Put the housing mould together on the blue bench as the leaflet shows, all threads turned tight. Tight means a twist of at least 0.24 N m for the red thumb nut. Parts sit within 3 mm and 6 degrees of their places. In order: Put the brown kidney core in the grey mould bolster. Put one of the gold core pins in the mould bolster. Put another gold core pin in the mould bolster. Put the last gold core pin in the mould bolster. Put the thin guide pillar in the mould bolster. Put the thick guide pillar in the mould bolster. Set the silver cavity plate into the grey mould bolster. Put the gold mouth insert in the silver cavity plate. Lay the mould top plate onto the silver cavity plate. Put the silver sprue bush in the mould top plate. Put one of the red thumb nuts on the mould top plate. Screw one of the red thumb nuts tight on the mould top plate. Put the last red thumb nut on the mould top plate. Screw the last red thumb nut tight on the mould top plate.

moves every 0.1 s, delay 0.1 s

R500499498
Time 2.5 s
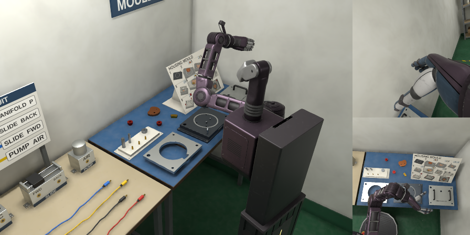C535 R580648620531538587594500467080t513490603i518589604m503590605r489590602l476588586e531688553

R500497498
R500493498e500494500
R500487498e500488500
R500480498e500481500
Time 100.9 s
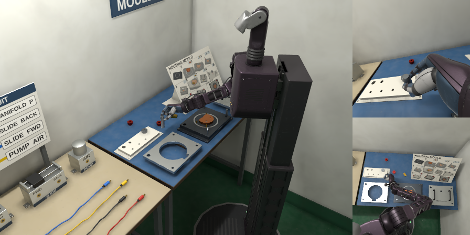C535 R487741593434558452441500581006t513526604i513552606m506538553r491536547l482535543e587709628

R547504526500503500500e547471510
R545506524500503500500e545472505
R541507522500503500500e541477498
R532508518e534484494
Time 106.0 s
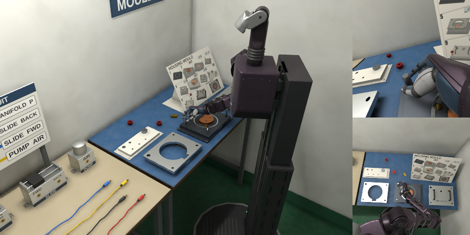C535 R512754607430557456445498584018t514518604i513561606m506537556r491535549l482534545e615704619

Rt499499500m499500505r500500503l500500503
Rm499500505r500500503l500500502
Rl500500501
R501499500m500500502r500500502l500500501
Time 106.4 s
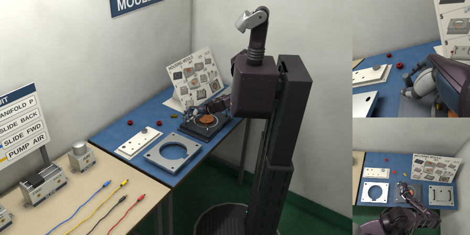C535 R512754607430557456445498584020t513517604i513562605m505536561r491535553l481533548e615704619

R502497501
R504492503l501500501
R505488503r500499501
R506485503
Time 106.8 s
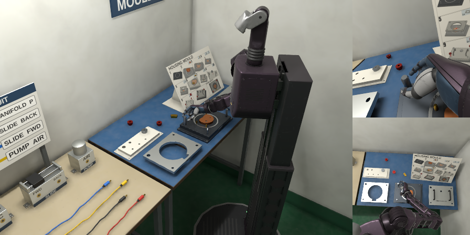C535 R513751608430557456445499584020t513517604i513562605m505536562r491534555l482533549e616701620

R505485503l500500501e505485510
R504487502e503487509
R502491501
R500495500
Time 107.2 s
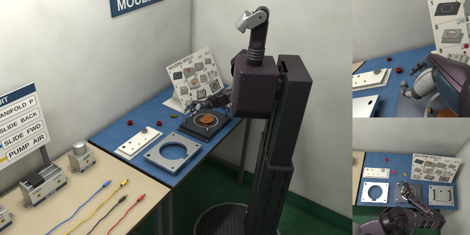C535 R515746609430557456445499584020t513517604i513562605m505536562r491534555l482533550e618696624

hold
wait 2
Rt500499500i500502500m500500501
Rt500488501i500515499m500502507r500499504l501499501
Rt500471498i500531494m498522529r499508525l501500513
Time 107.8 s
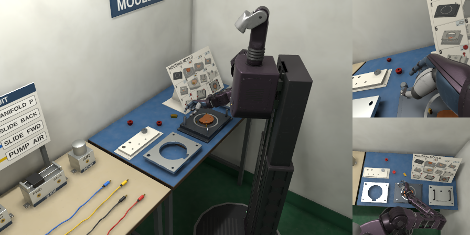C535 R515745609430557456445498584025t513514605i513566606m505536564r491533556l482533550e618696624

Rt499461490i504538488m498555533r497539541l497517534
Rt499466485i505532486m499568519r498571528l493553532
Rt499479487i505519489m500550501r499563509l491570506
Rt501490492m500523494r501538494l494555486
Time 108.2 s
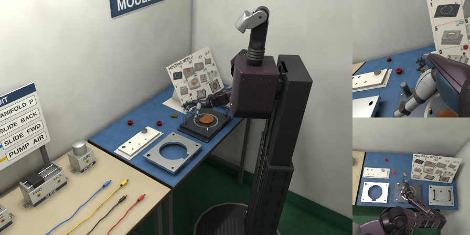C535 R515745609430556456445498584080t512477596i516605593m503595597r489584598l477565589e618696624

Rm500510495r501516492l499525483
Rt501498497r500508495l500507492
Rt501506506i504507495m500494507r497501502l500491509
Rt500515511i504508494m500489507r496503500l499493508
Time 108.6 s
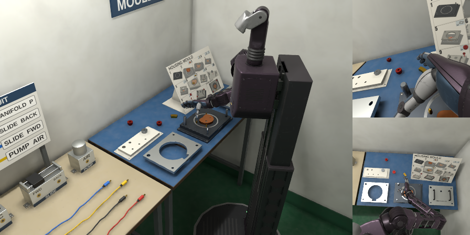C535 R515745609430557456445498584080t513470591i519612589m503609593r489610589l474603573e618696624

Rt499522513i503507494m499486506r497503499l498490510
Rt498523510i501505496m498488506r499507496l497486510
Rt498525506i501503497m499483503l495485510
Rt500520503m501483502r500505497l496484508
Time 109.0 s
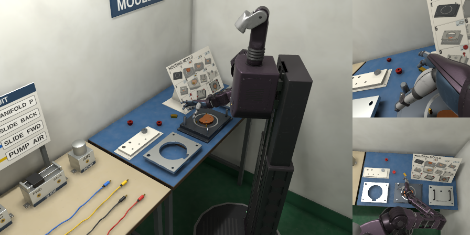C535 R515745609430557456445498584080t511497605i522621581m502591602r486616587l470586587e618696624

Rt501515501m501482501r499505496l498484506
Rt501508500i500503497m501483499r499505496l502484505
Rt500502499m501483497l504485503
Rt499498500m501484496l506485501
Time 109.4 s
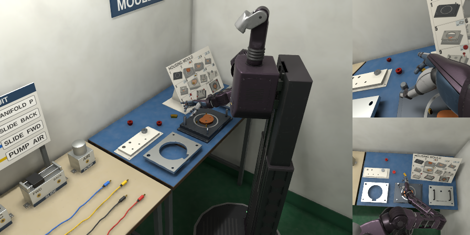C535 R515745609430557456445498584069t512512606i522620582m503568601r485622582l470566594e618696624

Rm501485495l506485500
Rt500500499m500486494l506486498
Rt501503499m500487492r500500499l506486497
R499498499t502507499m500488492l506486496
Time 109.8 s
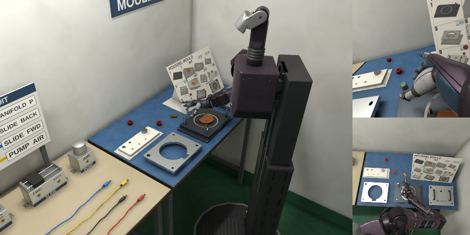C535 R515745609430557456445498584061t511511605i522621581m504549593r485622582l477548592e618696624

R499494499m501489490l506487494e500494500
R499488499m501490490r500503496l504490495e500487500
R499481499m501491489l502494496e500481499
R499476499m500492489l501496496e500477501
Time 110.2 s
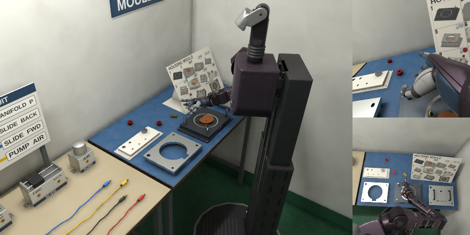C535 R515741609430557456445498584049t513517605i522621581m505536580r485621583l483534586e618691624

R499471499m500493490e500473503
R499474499m500495492l501498496e500475502
R499478499l501498496e500478500
R499479499l501498496e500479499
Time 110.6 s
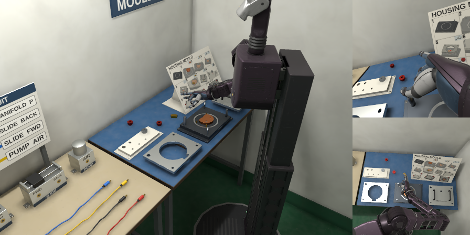C535 R515730609430557456445498584045t513517605i522621581m505529570r485622582l484531581e618681625

R499478499l501498496e500478500
R499477499l501498495e500477500
R499478499l501498495e500477500
R499477499l500498495e501477500
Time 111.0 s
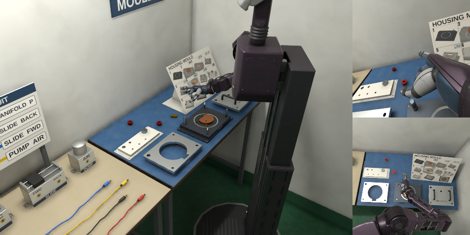C535 R515721609430557456445498584045t513517605i522621581m505528569r485622582l486528575e618672625

R499478499l500499495e501478500
R499478499l500499496e501478500
R499479499r500501498l500500496e500478500
R499479499l500500496e500478499
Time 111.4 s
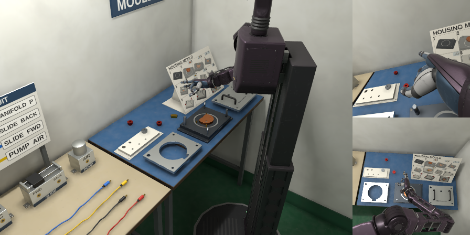C535 R515712609430557456445498584045t513517605i522621581m505528569r485622582l486527569e618663625

R499479499l500500496e501479498
R499482499l500500495e501481497
R499489499l500500495e500487497
Rl500501496e500494499
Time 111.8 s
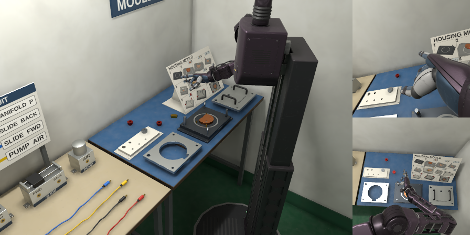C535 R515705609430557456445498584045t513517605i522621581m505528569r486621583l485527563e618655624

R499499499
hold
hold
R499499498
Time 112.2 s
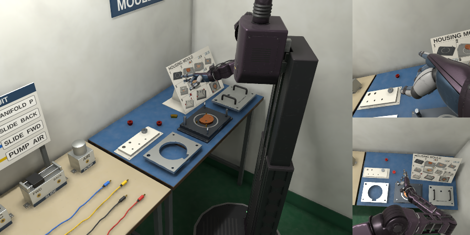C535 R515705609430556456445498584045t513517605i522621581m505528569r486621583l485527561e618655624

R498502492501497498500
R495505485502494495500
R491508473503490491500
R487509462504486488500
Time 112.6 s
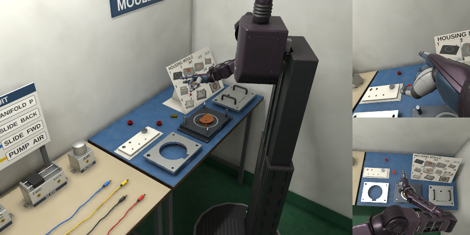C535 R514707603438562452439500579045t513517605i522621581m505528569r486621583l485527561e612654629

R485509452507482484500
R484508447509479483500
R484508443510478482500
R485509443511478483500
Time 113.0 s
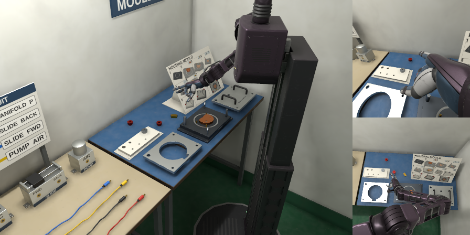C535 R509711583467578447421508561045t513517605i522621581m505528569r486621583l485527561e590659635

R486513443513477484500e444533480
R486520445514477485500e444534471
R486529451515477486500e448530466
R488537457515478488500e454526463
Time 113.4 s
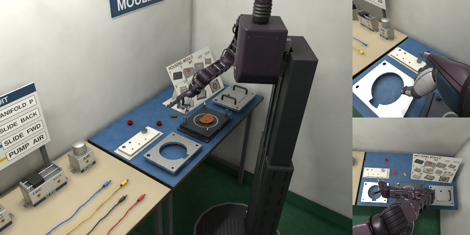C535 R504720562500591459409517537045t513517605i522621581m505528569r486621583l485527561e569673624

R490545465516478489500e460520463
R493549472517479491500e466515464
R495549479516480492500
R496544485515483494500
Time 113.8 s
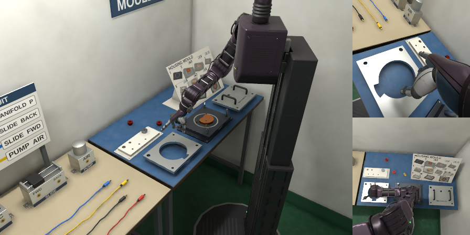C535 R502740550523596484404525513045t513517605i522621581m505528569r486621583l485527561e554680609

R497533491511488496500
R499522494507492498500
R500511497503496500500
hold
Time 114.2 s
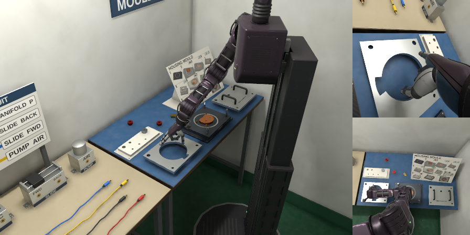C535 R501750548528596499404528503045t513517605i522621581m505528569r486621583l485527561e549682602

R501500499500500500500
R500499499
hold
R500500499
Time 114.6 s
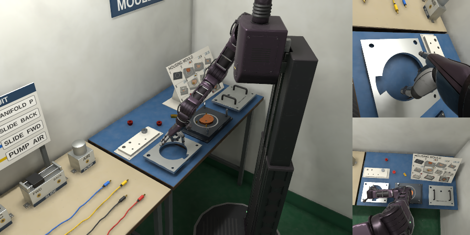C535 R501750549528596499404528503045t513517605i522621581m505528569r486621583l485527561e549682602

R501505499
R501511499
R501518498
R500523498
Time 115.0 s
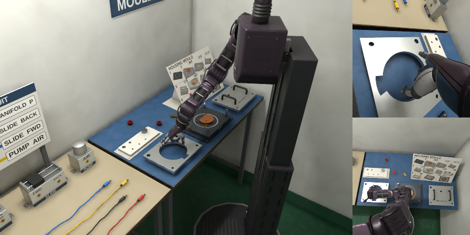C535 R501754548528596499404528503045t513517605i522621581m505528569r485622582l485527561e550683600

R500523499501500501500
R499520499
R499516500
R499513499500500502500
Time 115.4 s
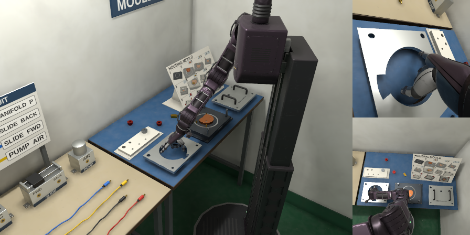C535 R501763548527596499404527503045t513517605i522621581m505528569r485622582l485527561e550685596

R498510499500500504500
R497507499500500505500
R496506499500500505500
R496505500500500504500r499504494
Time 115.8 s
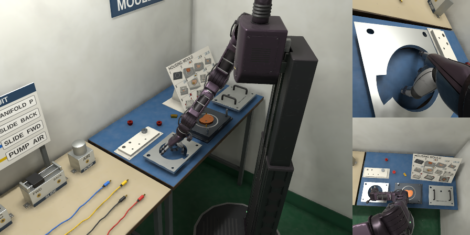C535 R500767548521598499402521503045t513517605i522621581m505528569r486622582l485527561e551686594

R497504499500500503500r499505493
R497503499500500503500i501502496r498505493
Ri501501498
Ri500501499r498505493
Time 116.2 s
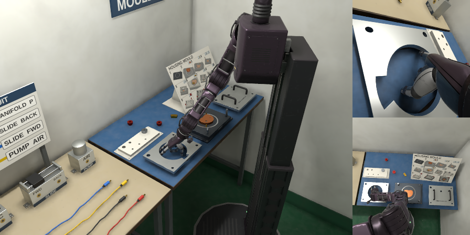C535 R499768548518598499402518503045t513517605i523621581m505528569r485623581l485527561e552686593

hold
Rr499504493
Rt500501500i500499500r499504493
R499498500t500488499r499504493
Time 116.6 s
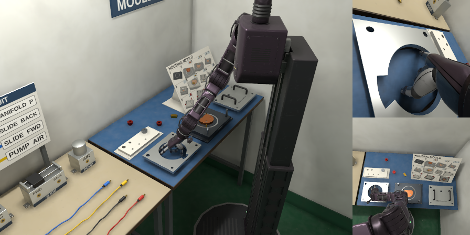C535 R499768548519598499402519503045t513517605i522621580m505528569r485623580l485527561e551686593

Rt501482501i500499501r500505493
Rt501477499
Rt501475495
Rt500476492
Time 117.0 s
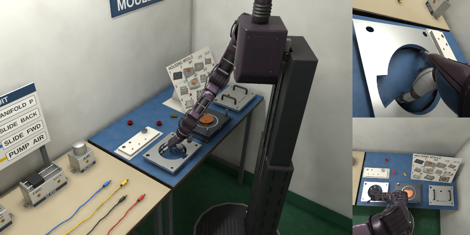C535 R499768549519598499402519503068t514494604i522621581m505528569r485623580l485527561e551686593

Rt500481492
Rt501478489r498504493
Rt504479489
Rt506481488r497504493
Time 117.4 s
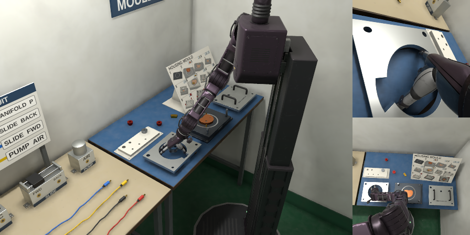C535 R498768549518598499402518503075t513486602i522620582m505528569r486620583l485527561e552686593

Rt508483490r496506491
Rt508485492r495509489
hold
hold
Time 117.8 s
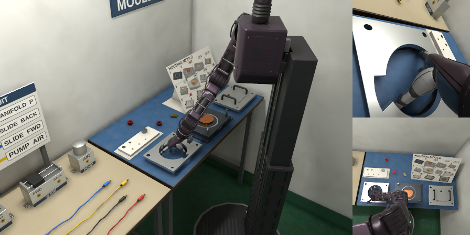C535 R498768549517598499402517503075t517487602i522620582m505528569r485620584l485527561e552686593

R500498499
R500499499501500501500
R501500499501500502500
R501500499500500503500e500500501
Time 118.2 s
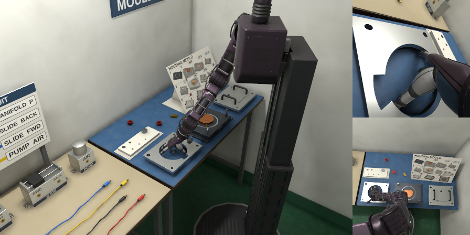C535 R498769549516599500401516503075t518486602i522620582m505528569r485621583l485527561e552686592

R501499499500501503500
hold
R501495499501500502500
R501492499
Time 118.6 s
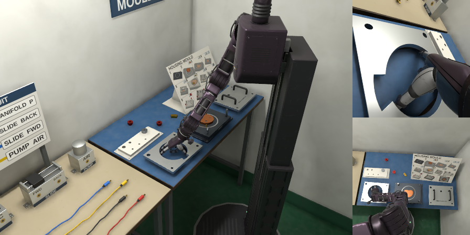C535 R498769549514599500401514503077t518484601i522620582m505528569r484620584l485527561e552686593

R500489498
R500487499
R500486498t504491496r501501498
R500482499t505491495i501503496r502504495
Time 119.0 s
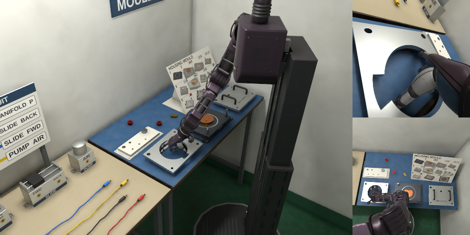C535 R498765549513599500401513503076t519485602i522618584m505528569r484620584l485527561e553686595

R500483499t505490495i502505493r503505493
R500487499t503487493i502508490r501506492
Rt500486493i501509487r499506492
Rt499485492i500510486r495509488
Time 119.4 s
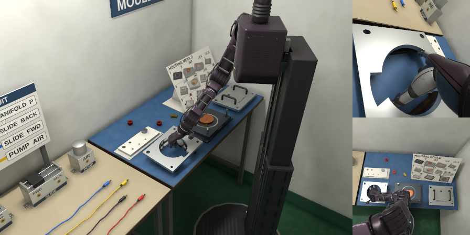C535 R499761549513599500401513503073t522488603i524620582m505528569r489619584l485527561e553685597

hold
hold
hold
hold
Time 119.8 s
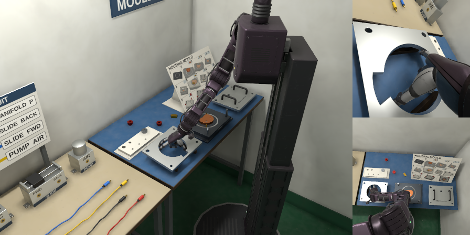C535 R498762549513599500401513503072t520490604i522622579m505528569r487621581l485527561e553685597

hold
R501496499
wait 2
R501497498
hold
R501495499
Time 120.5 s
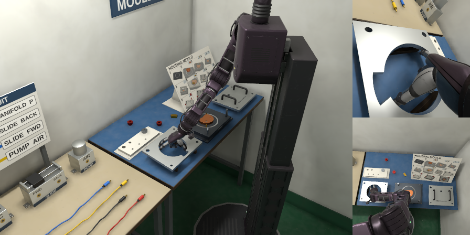C535 R499761549514599500401514503072t520490604i522622579m505528569r487621581l485527561e553685597

R502491501500500501500
R504486504
R507480508
R509476512
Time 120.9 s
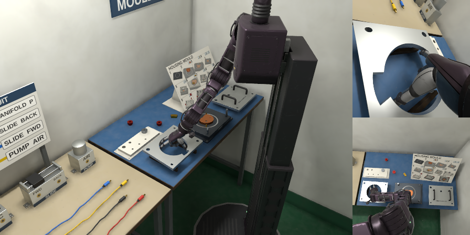C535 R500758550513599500401513503072t520490604i522622579m505528569r487621581l485527561e555684601

R512473516e507491526
R514474519e509489528
R516475521e511488529
R518479523e514487529
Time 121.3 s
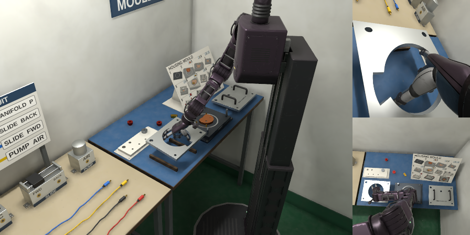C535 R505749557513599500401513503072t520490604i522622579m505528569r487621581l485527561e559680612

R519482525e515485529
R519484526e515483528
R519486527e516482527
R520488527e516480526
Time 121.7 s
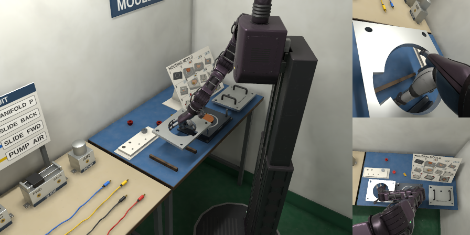C535 R512743568513599500401513503072t520490604i522622579m505528569r487621581l485527561e566674623

R521491527e516479525
R521492527e516478523
R520493528e516477522
R520494529e515475521
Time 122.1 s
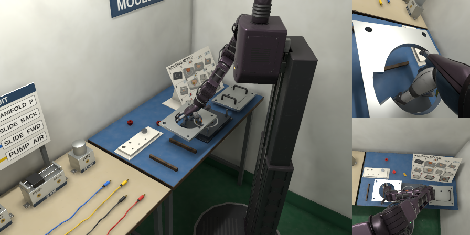C535 R521740579513599500401513503072t520490604i522622579m505528569r487621581l485527561e572665633

R520496528e514475519
R521497528e514475517
R520498528e513476515
R520499528e512477513
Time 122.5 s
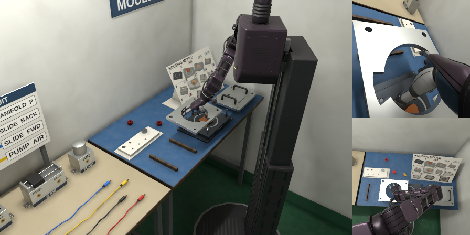C535 R529740591513599500401513503072t520490604i522622579m505528569r487621581l485527561e578656640

R520501528e510478512
R521503528e509479510
R520505528
R519507526
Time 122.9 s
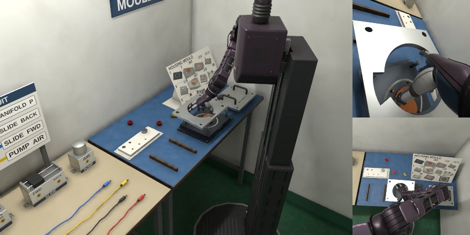C535 R537742603513599500401513503072t520490604i522622579m505528569r487621581l485527561e582648644

R516508523
R513508518
R509506513
R506503507
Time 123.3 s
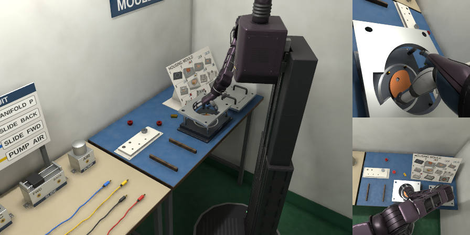C535 R544746613513599500401513503072t520490604i522622579m505528569r487621581l485527561e585646644

hold
hold
R499496499
hold
